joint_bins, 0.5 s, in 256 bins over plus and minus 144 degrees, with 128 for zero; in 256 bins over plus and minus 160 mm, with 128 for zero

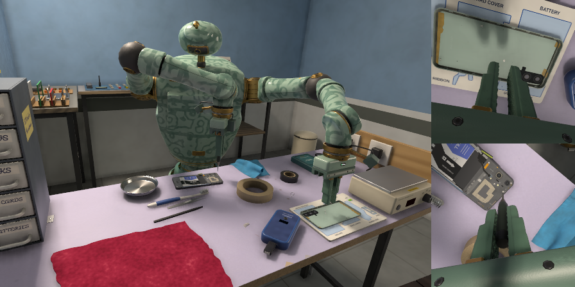R joints 135 0 -108 94 -91 87 -10, 474 60 98, 1 -1 -100, -94 34 -2, 11. L joints 125 36 -123 60 -94 87 17, 695 342 53, 8 1 -100, 39 -92 2, 12. Torso joints 140. Base. Camera 1282 -34 419, -94 9 -34, 8 100 5

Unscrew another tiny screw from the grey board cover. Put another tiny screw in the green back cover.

128 128 128 128 128 128 184 0 128 128 128 128 128 128 128 28 129 128 128 128
